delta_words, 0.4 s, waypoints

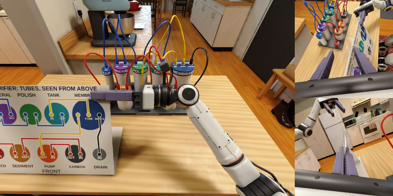R -148 265 296, -100 0 2, 2 50 87, 3. L -414 123 322, 68 70 24, 34 -1 -94, 60. Base. Head 0 43. Camera 508, 0 68 73, 100 0 0

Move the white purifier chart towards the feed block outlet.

R left 1 down 5 away 1 tipaway 0 open 22 L right 0 B500500500
